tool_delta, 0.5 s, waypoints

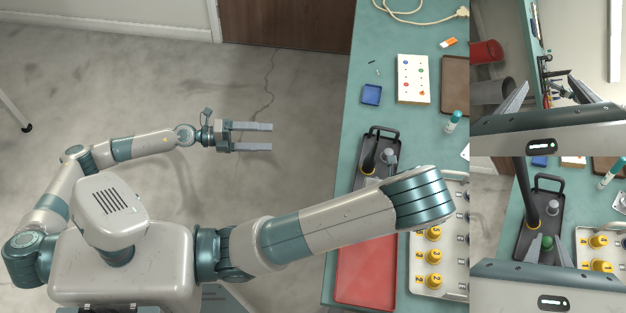R 332 1288 624, 15 82 56, 97 0 -26, 29. L 1 1250 773, 100 4 -6, 4 -100 0, 103. Camera 2213, -7 87 49, 100 8 0

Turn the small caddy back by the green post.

R500500499500499500519 L500500500500500500500
